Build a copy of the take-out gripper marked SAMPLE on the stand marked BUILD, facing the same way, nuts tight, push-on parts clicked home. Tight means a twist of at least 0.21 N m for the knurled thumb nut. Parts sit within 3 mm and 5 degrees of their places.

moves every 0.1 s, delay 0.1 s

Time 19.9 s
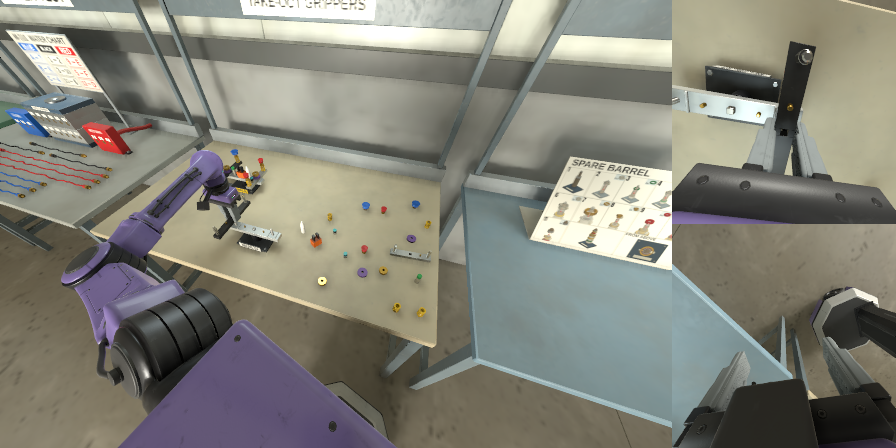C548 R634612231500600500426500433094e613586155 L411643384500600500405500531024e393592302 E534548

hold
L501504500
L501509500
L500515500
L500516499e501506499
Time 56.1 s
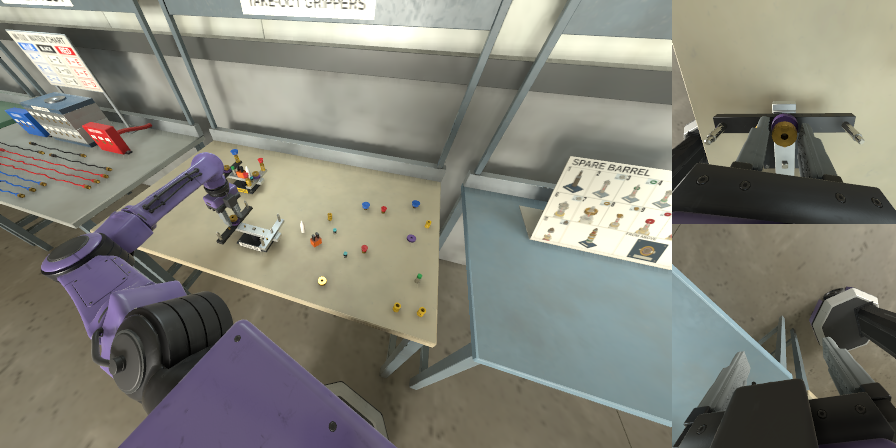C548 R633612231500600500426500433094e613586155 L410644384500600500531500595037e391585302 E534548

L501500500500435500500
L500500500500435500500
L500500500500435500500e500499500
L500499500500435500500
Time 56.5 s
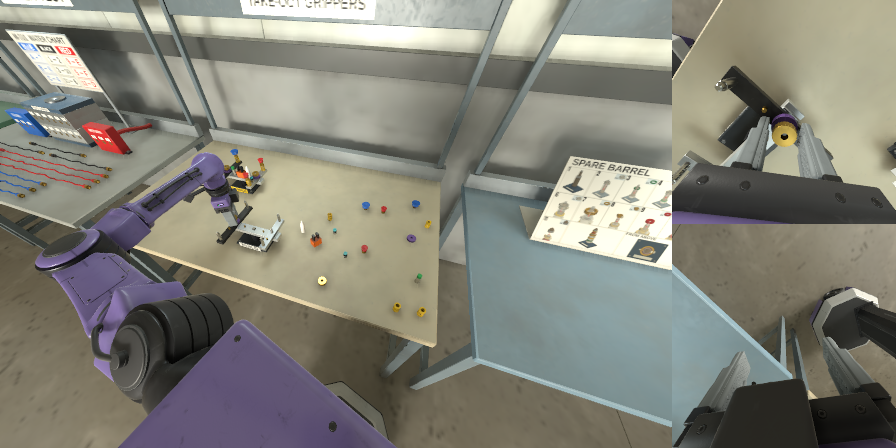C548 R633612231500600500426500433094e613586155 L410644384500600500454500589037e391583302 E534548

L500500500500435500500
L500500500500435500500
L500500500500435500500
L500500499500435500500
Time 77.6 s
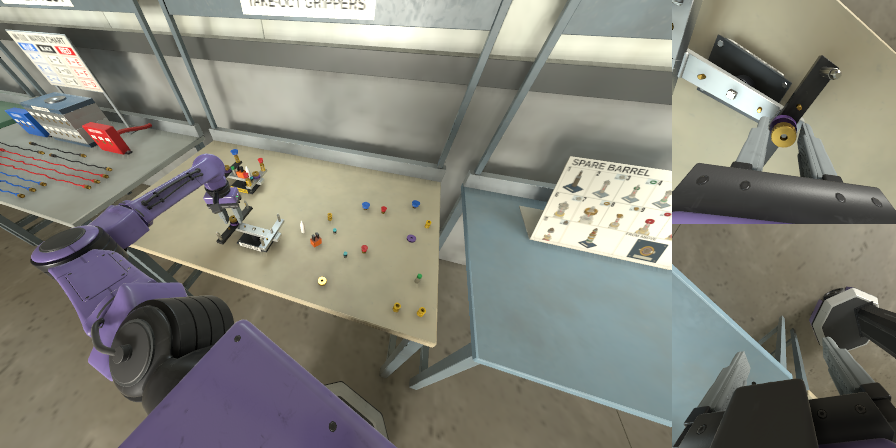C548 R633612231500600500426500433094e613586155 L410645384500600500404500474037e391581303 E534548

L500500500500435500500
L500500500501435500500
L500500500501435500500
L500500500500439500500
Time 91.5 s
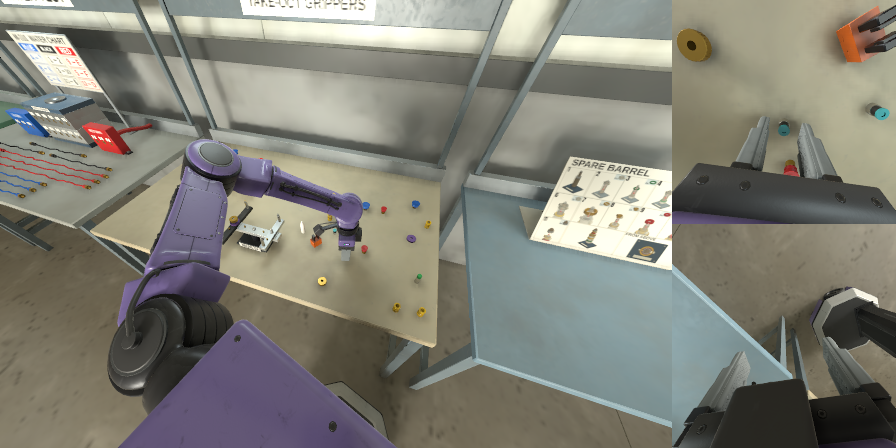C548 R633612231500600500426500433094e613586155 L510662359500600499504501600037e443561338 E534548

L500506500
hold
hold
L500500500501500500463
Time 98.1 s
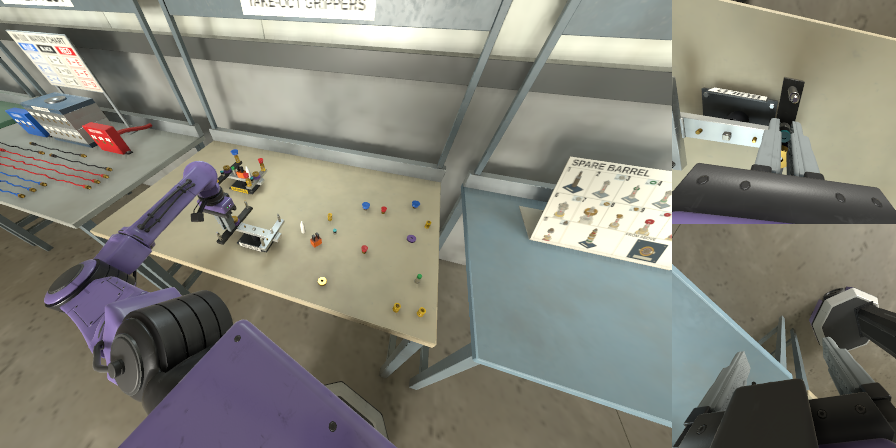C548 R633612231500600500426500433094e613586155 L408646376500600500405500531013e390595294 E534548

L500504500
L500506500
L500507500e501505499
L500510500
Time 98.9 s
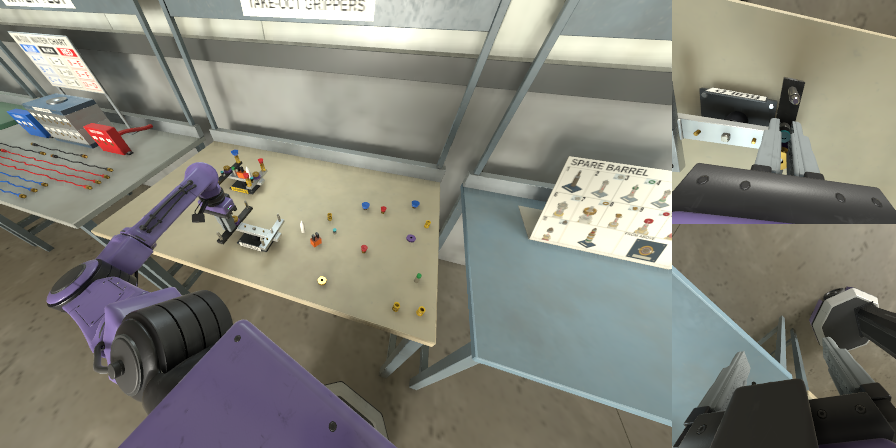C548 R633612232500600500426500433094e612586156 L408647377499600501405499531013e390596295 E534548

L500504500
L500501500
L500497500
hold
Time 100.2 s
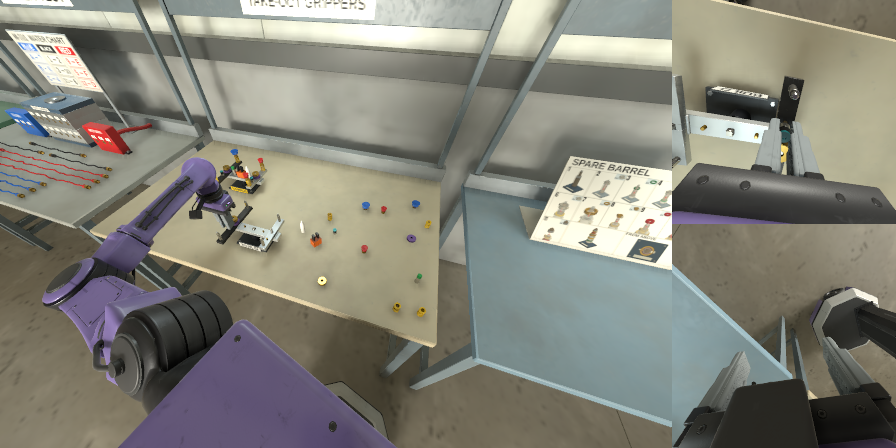C548 R633612231500600500426500433094e613586155 L408642376500600500405500531013e390594294 E534548

hold
hold
hold
L499503499
L498506499
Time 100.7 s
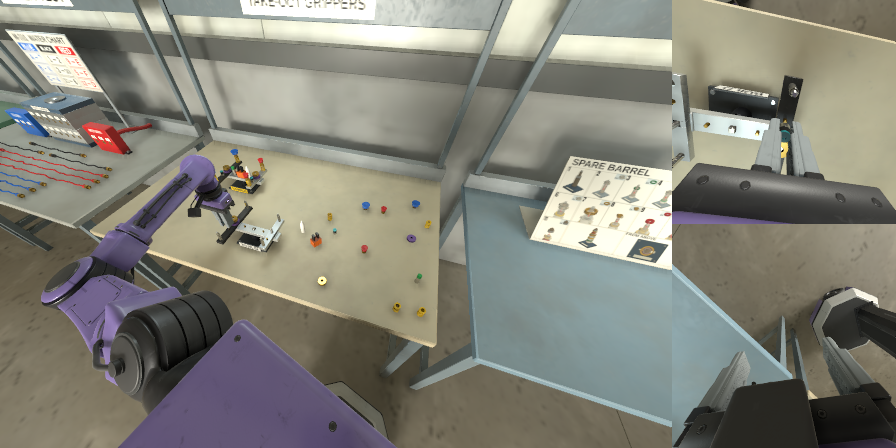C548 R633612231500600500426500433094e613586155 L408641376500600500405500531013e390594294 E534548

L499509500
L499509500e502506499
L500508500
L500507500
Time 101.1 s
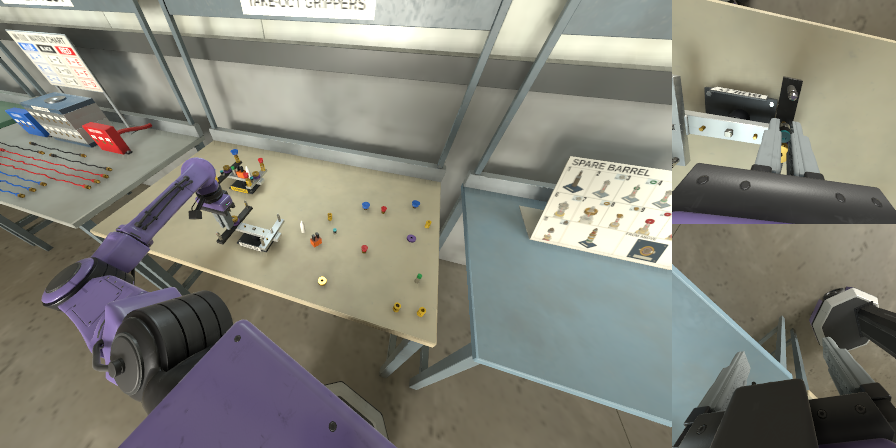C548 R633612231500600500426500433094e613586155 L408644376500600500405500531013e390595294 E534548

hold
hold
hold
hold
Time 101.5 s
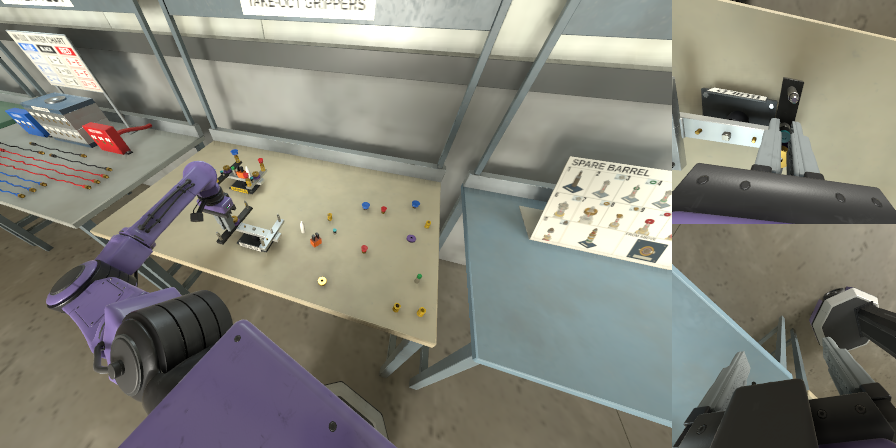C548 R633612231500600500426500433094e613586155 L408646376500600500405500531013e390596294 E534548

L500502500
L500505500
L500507500
L500508500
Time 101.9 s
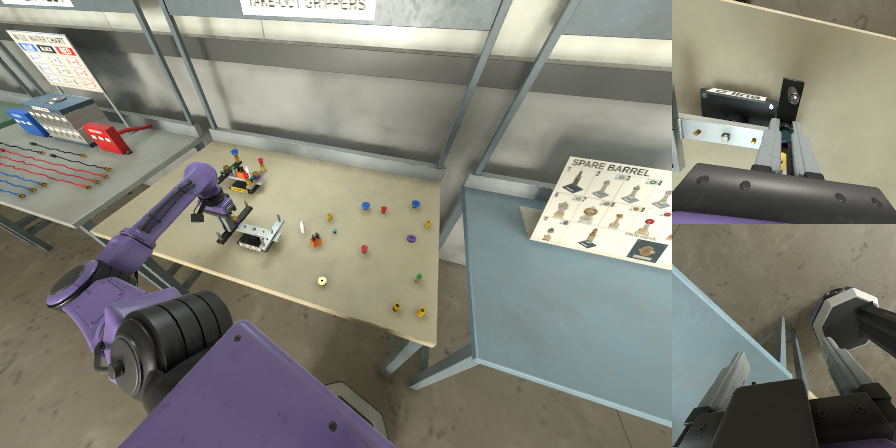C548 R633612232500600500426500433094e613586156 L408647376500600500405500531013e390596294 E534548

L500511500
L500513500
hold
hold
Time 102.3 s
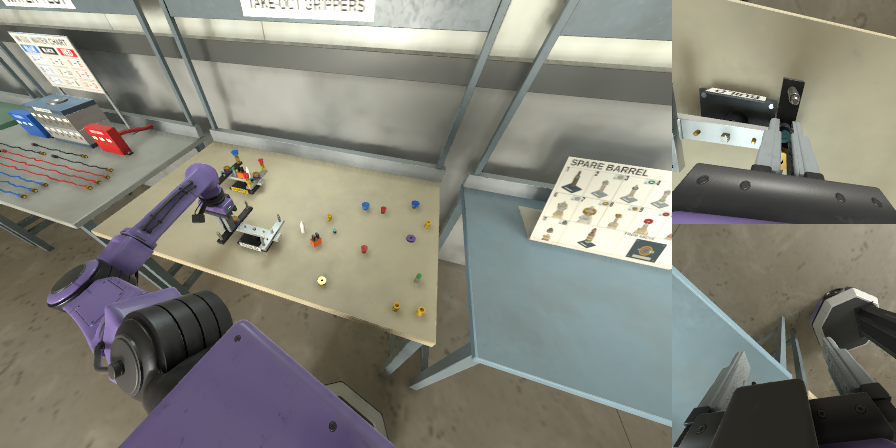C548 R633613232500600500426500433094e612587156 L408647377499600501405499531013e390596295 E534548

L499508499
L499504499
L499499499
L500496499
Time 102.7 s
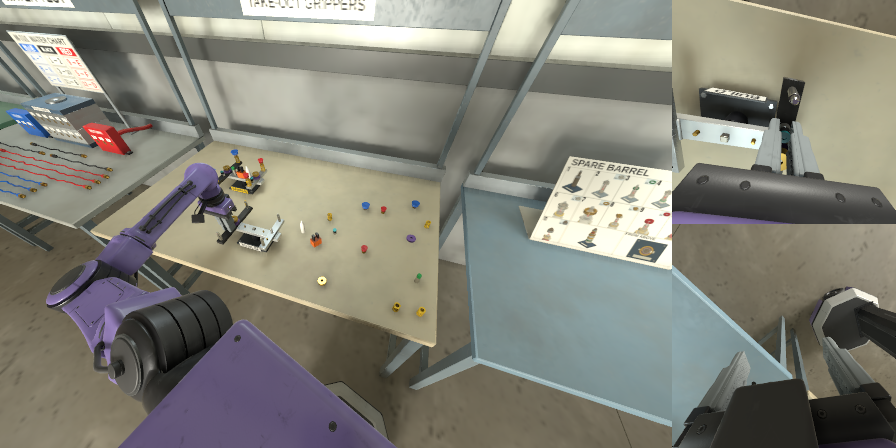C548 R633612231500600500426500433094e613586155 L408647376500600501405500531013e390596294 E534548

L500495500
hold
hold
L500495500500500500510
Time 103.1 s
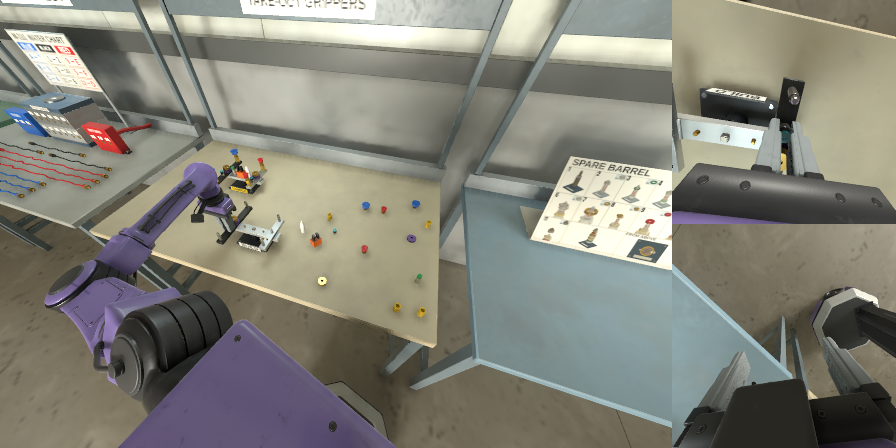C548 R634612231500600500426500433094e613586155 L408647376500600500405500531013e390595293 E534548

hold
hold
hold
L500500500
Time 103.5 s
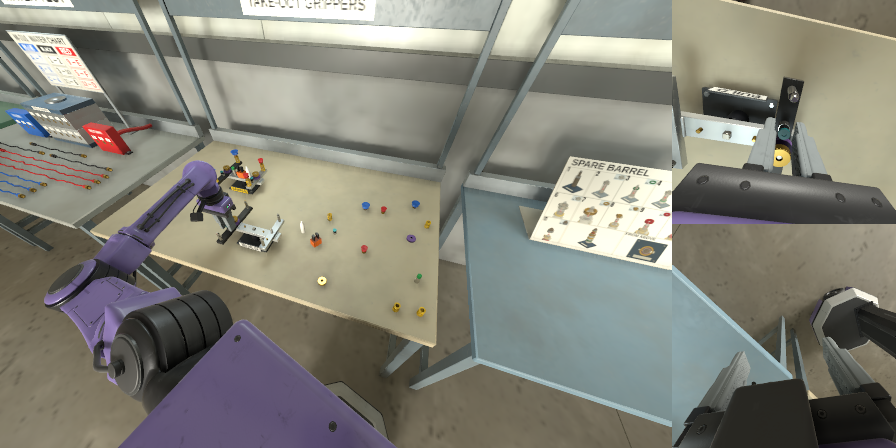C548 R633612232500600500426500433094e613586155 L408646376500600500405500531023e390595294 E534548

L500494500
L502486499
L509474495e499496501
L518466491500500500516e498494500
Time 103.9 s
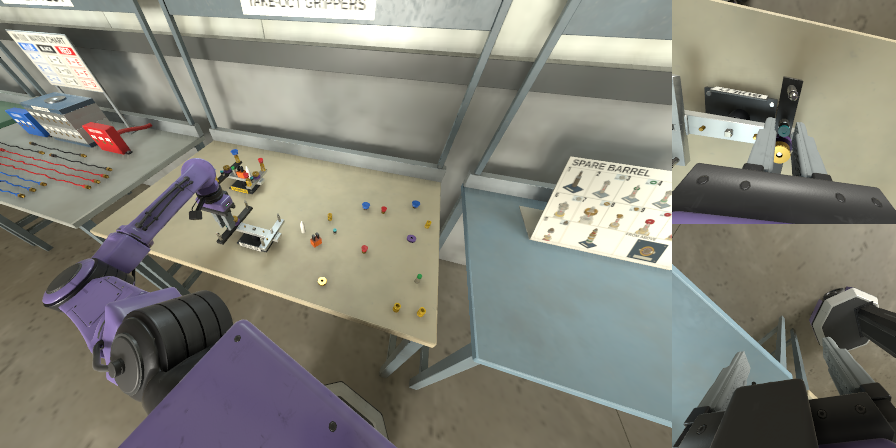C548 R633612231500600500426500433094e613586155 L409642376500600500405500531023e390594294 E534548

L534472484e497495497
L547484478e497495497
L556494473e498495499
L559499472e499494502
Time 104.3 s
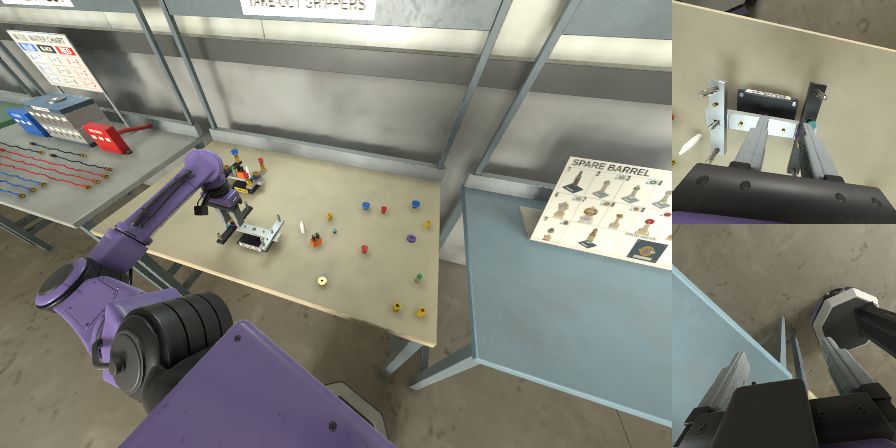C548 R633612231500600500426500433094e613586155 L423634369500600501405499531039e389592293 E534548

L559500472e500492506
L560501471e501489510
L560502471e503486515
L560505471e505484519
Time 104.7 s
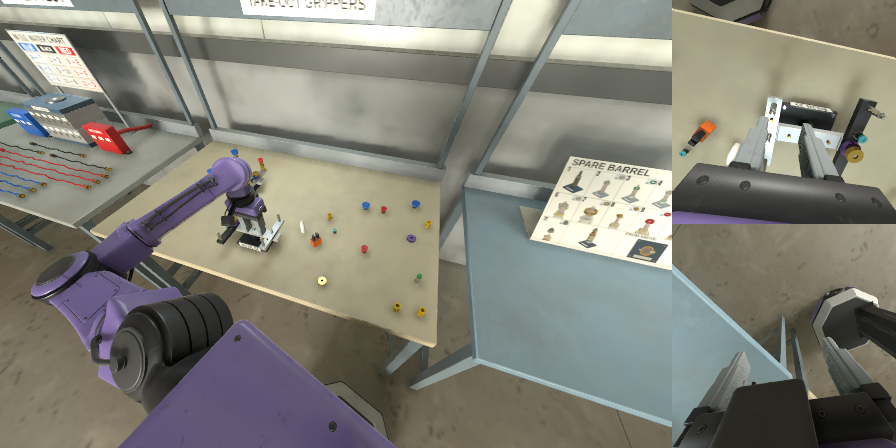C548 R633612231500600500426500433094e613586155 L443634360499600501405499531039e389589296 E534548

L559507472e508481524
L559509472e512477529
L559510471
L559511472
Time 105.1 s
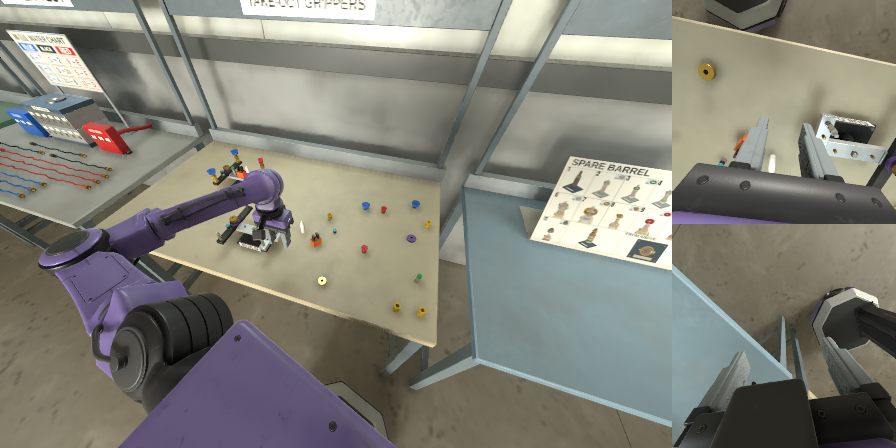C548 R633612231500600500426500433094e613586155 L464637350499600500405499531039e393581306 E534548

L559512472
L558512472
L558512472
L558512472e556462540
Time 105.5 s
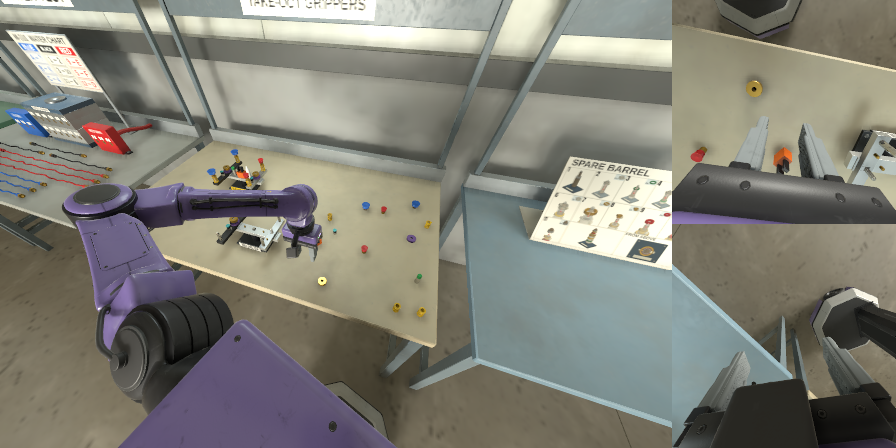C548 R633612231500600500426500433094e613586155 L484641341499600500405499531039e406565321 E534548

L559513472e563470537
L559513472
L559513472
L559512472
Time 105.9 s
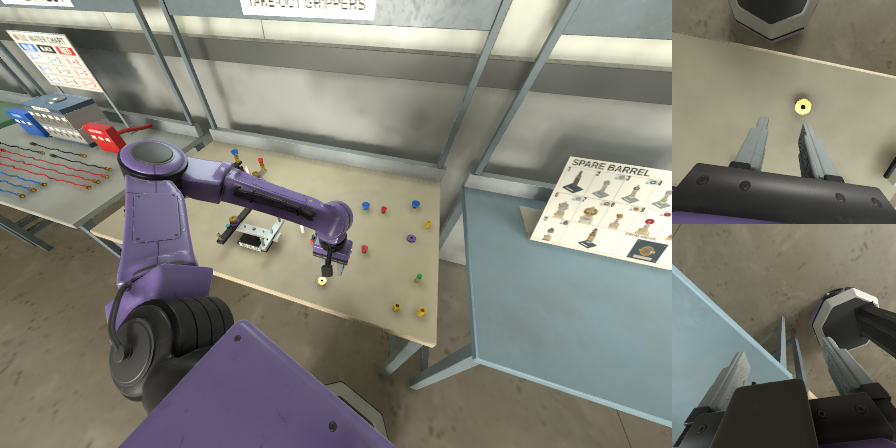C548 R633612231500600500426500433094e613586155 L504645332499600500405499531039e429555334 E534548

L560512472e571494515
L560512472e568500510
L559513472e568504504
L559512472e566506499
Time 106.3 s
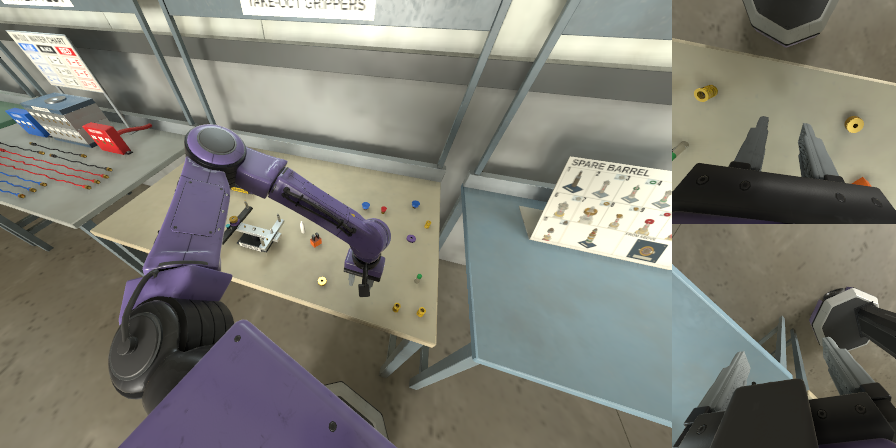C548 R633612231500600500426500433094e613586155 L525650322499600500405499531039e454554338 E534548

L556511473e562509495
L552510475e555510492
L541508481
L529506487
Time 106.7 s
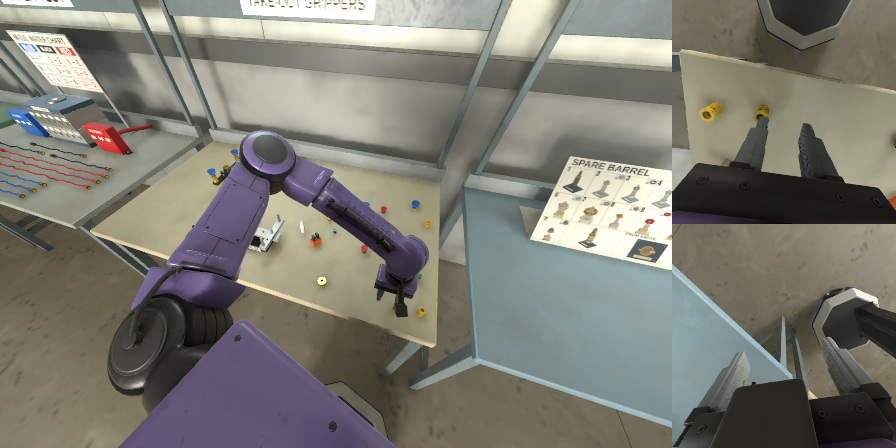C548 R633612231500600500426500433094e613586155 L542653314499600500405499531039e474556336 E534548

L515503493
hold
hold
hold
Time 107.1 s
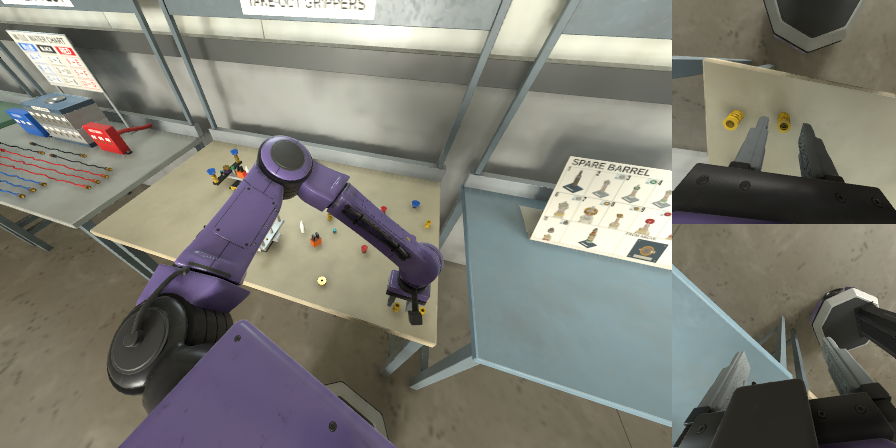C548 R633612231500600500426500433094e613586155 L546654312500600500405500531039e478557335 E534548

hold
L501505502
L500511503
L500518503
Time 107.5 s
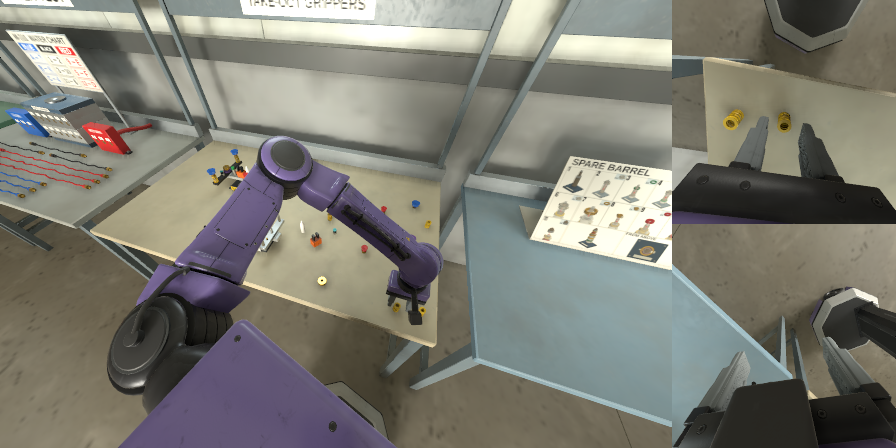C548 R633612231500600500426500433094e613586155 L547655312500600500405500531039e478558335 E534548

L500522502e505515501
L500520501
L500515500
hold
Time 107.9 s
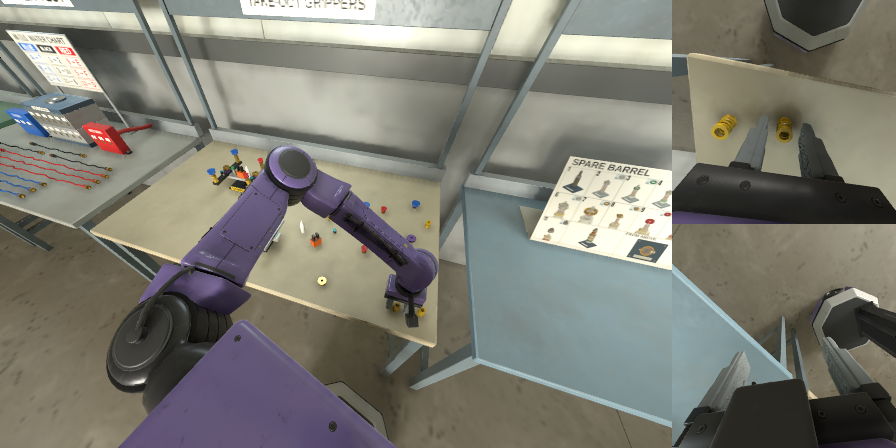C548 R633612231500600500426500433094e613586155 L546662313500600500405500531039e479562335 E534548

hold
hold
L500500500500500500461
hold
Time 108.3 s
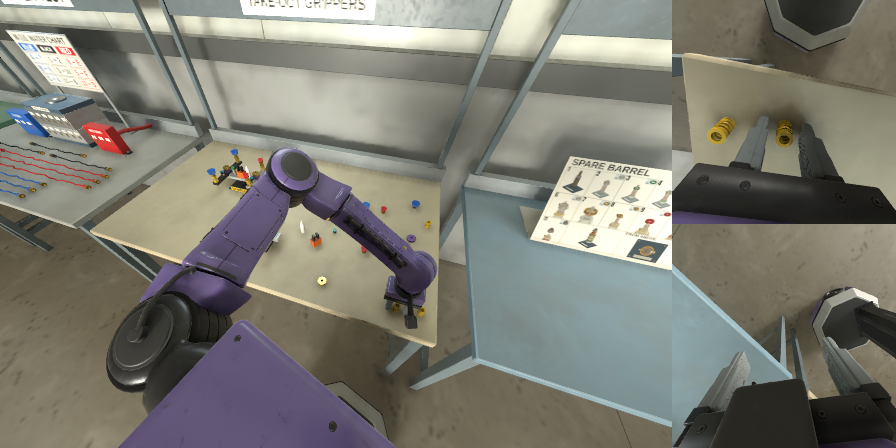C548 R633612231500600500426500433094e613586155 L547663313500600500405500531039e480562335 E534548

hold
hold
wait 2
L499493501
L496485502
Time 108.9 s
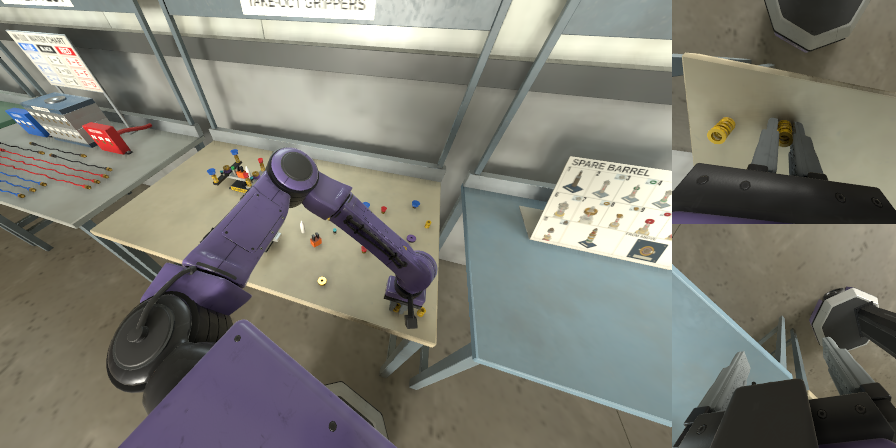C548 R633612231500600500426500433094e613586155 L547663313500600500405500531018e480562335 E534548

L486475510e478485505
L474471518e463483508
L460474528e450484509
L451480534e441489508
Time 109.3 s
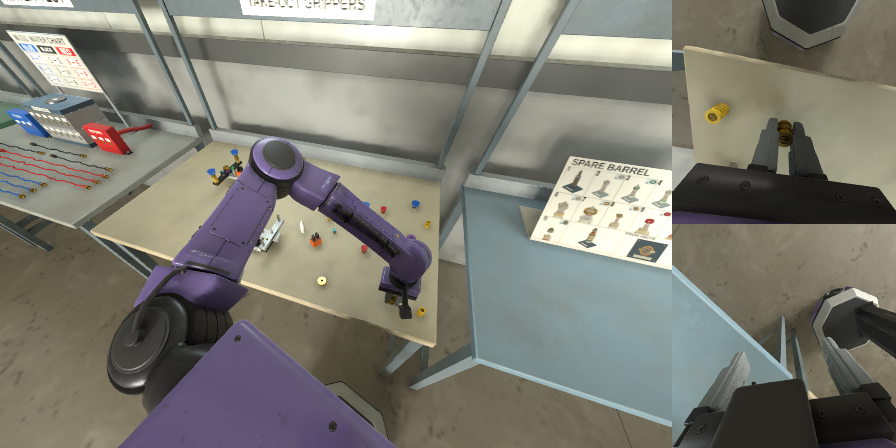C548 R633612232500600500426500433094e613586155 L539654318501600500405501531018e468557337 E534548

L446485538e437493505
L445487539e435497501
L445487539e435499496
L444488539e435502491
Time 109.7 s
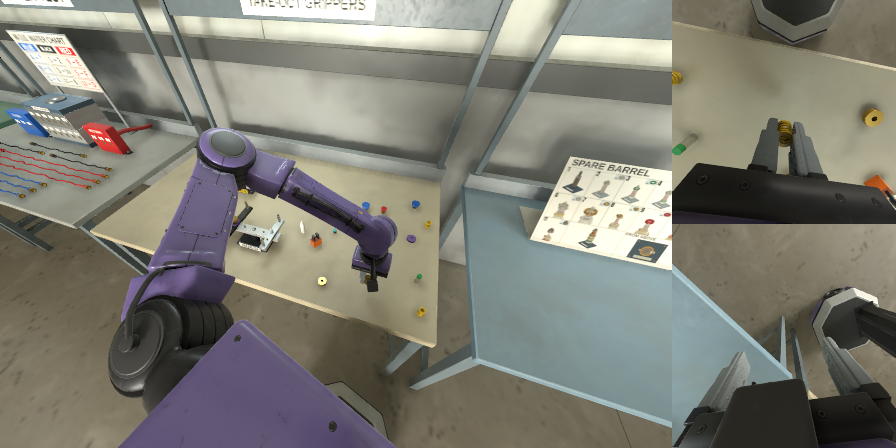C548 R633612231500600500426500433094e613586155 L521649331501600500405501531018e446555338 E534548

L444488539e437505487
L444488539e439509483
L444488539e443512480
L444488539e446515477
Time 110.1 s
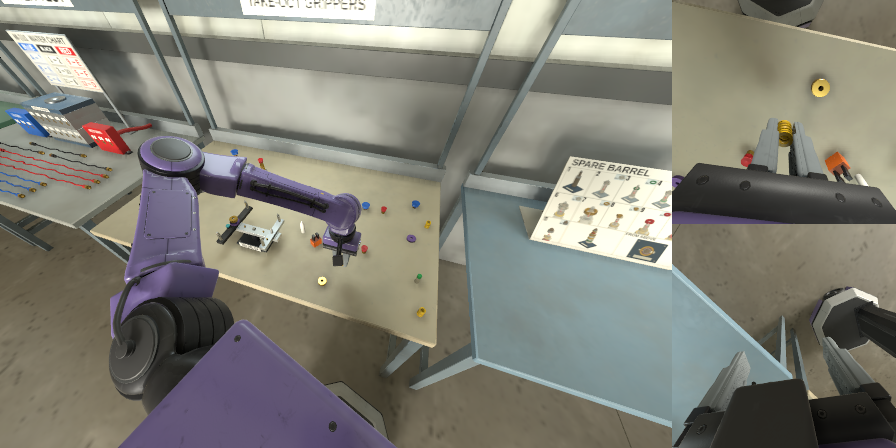C548 R633612231500600500426500433094e613586155 L501644345501600500405501531018e424558332 E534548

L444487539
L444487539
L443488540
L444488540
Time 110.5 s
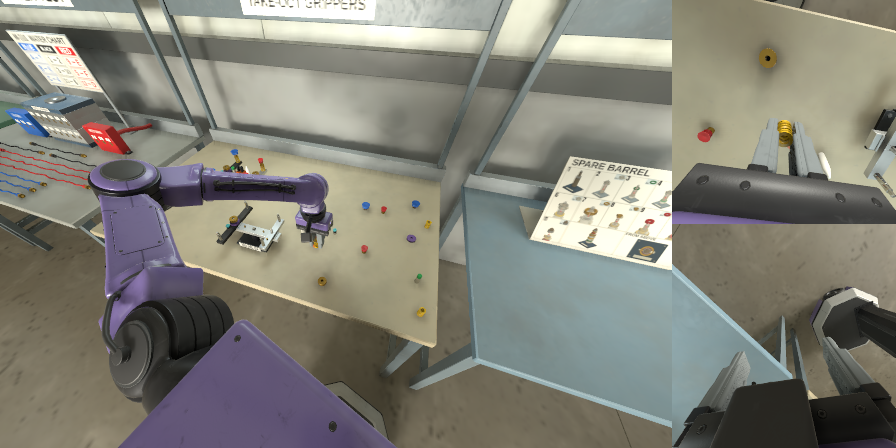C548 R633612231500600500426500433094e613586155 L482639358501600500405501531018e408564323 E534548

L443488540
L444488539
L444488539
L444488539
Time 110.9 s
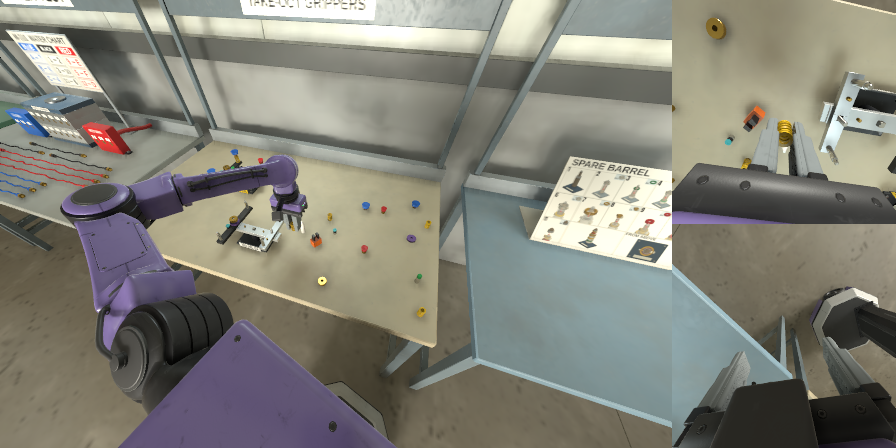C548 R633612231500600500426500433094e613586155 L463635371501600500405501531018e400570316 E534548

L443489540
L443490540
L443492540
L443492540
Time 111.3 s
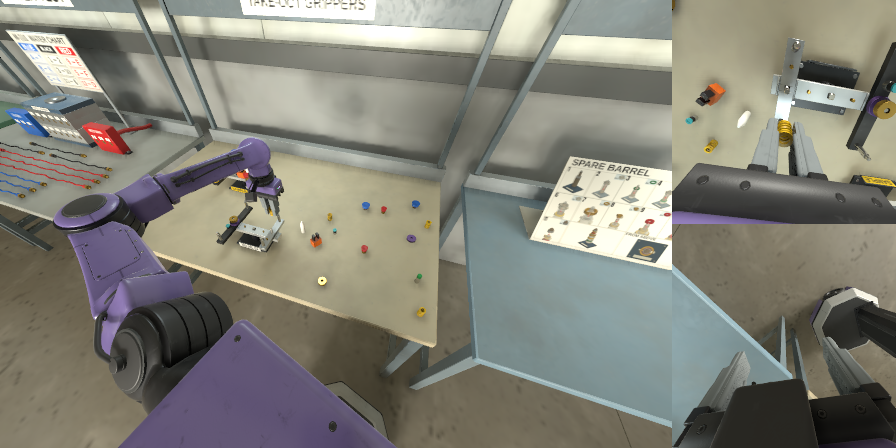C548 R633612231500600500426500433094e613586155 L444632385501600499405501531018e398572314 E534548

L443493540
L444493540
L448498537
L456502531
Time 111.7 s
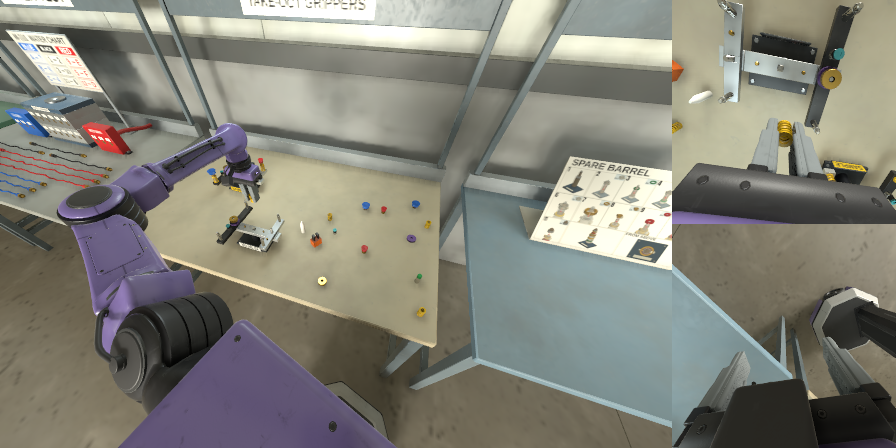C548 R633612231500600500426500433094e613586155 L425630398501600499405501531018e402568318 E534548

L471510520
L485514510501501501500
L495512504
hold
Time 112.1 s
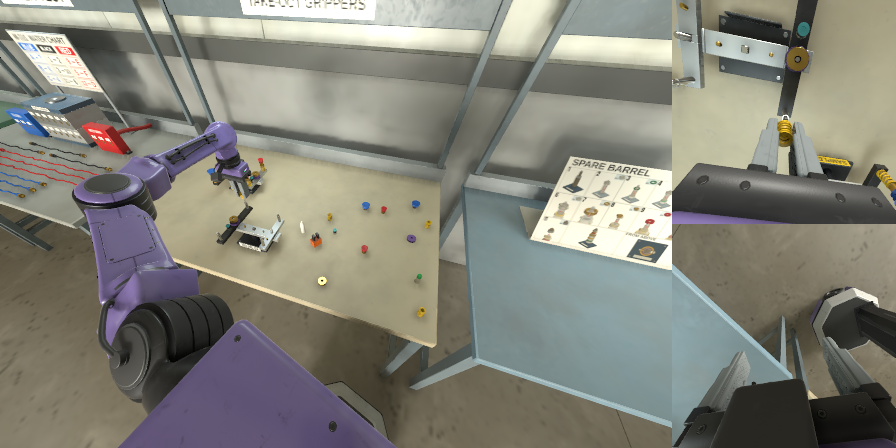C548 R633612231500600500426500433094e613586155 L417634403500600500405500532018e405566321 E534548

hold
hold
L499504499
L499508498
L499512498
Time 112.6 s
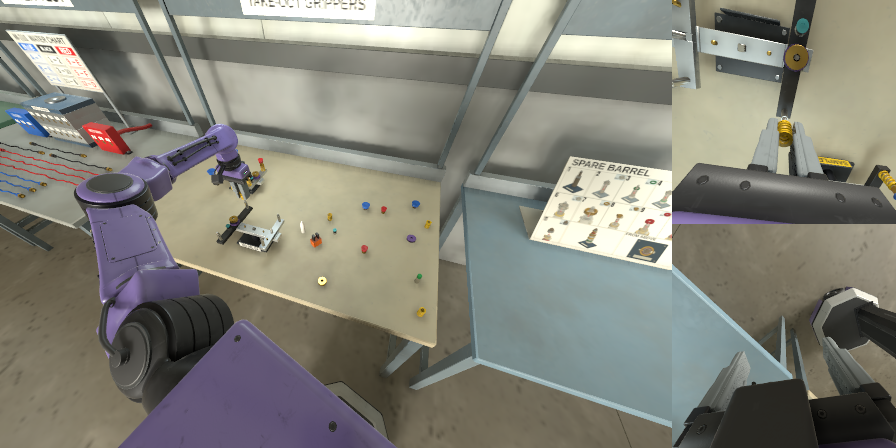C548 R633612231500600500426500433094e613586155 L417635403500600500405500532018e405567321 E534548

L500513499
L500512499
L500510500
L500506500
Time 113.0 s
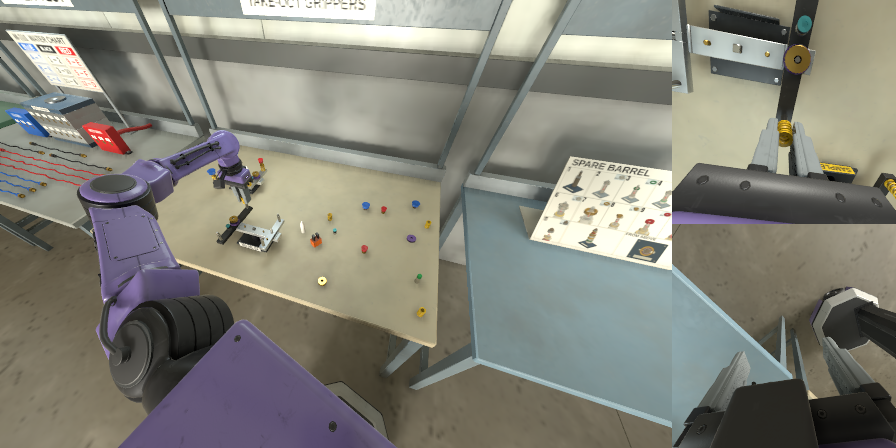C548 R633612231500600500426500433094e613586155 L417639403500600500405500532018e406567322 E534548

hold
hold
hold
L500504500
L500509500
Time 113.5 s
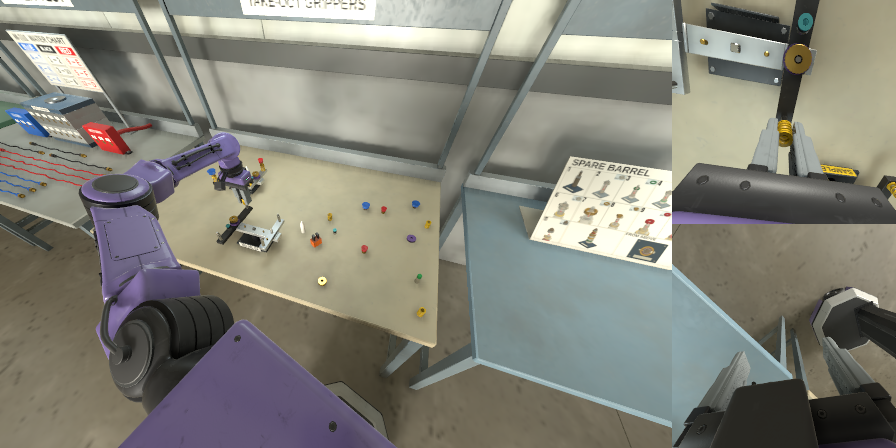C548 R633612231500600500426500433094e613586155 L417640403500600500405500532018e406567322 E534548

L500514500
L500515500
L500513499e501504502
L500510499e500504500
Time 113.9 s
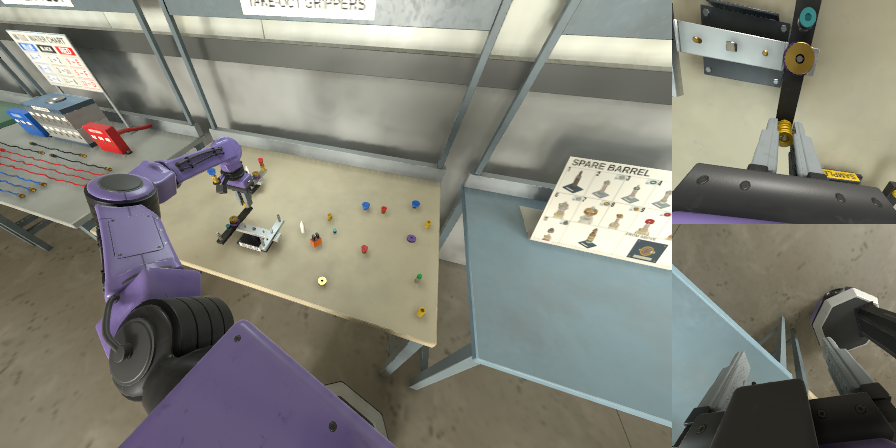C548 R633612231500600500426500433094e613586155 L417645403500600500405500532018e407568323 E534548

Le500503501
hold
L500501500
hold
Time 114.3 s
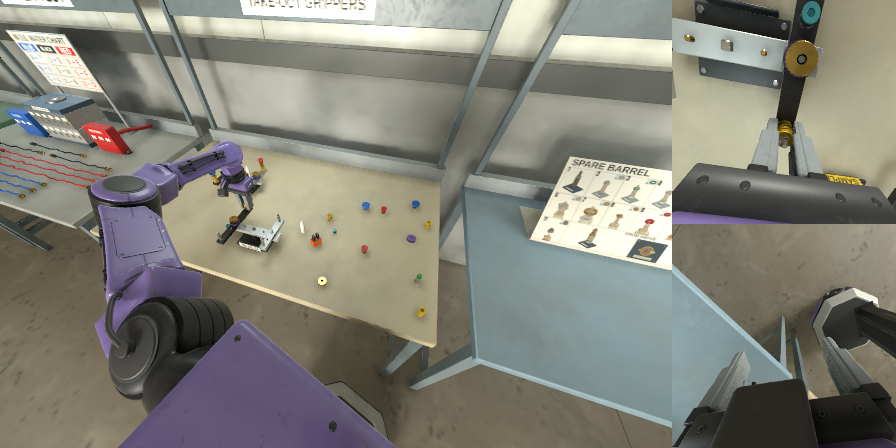C548 R633612231500600500426500433094e613586155 L417647403500600500405500532018e407569323 E534548

hold
L500501500500500500513
hold
hold
hold
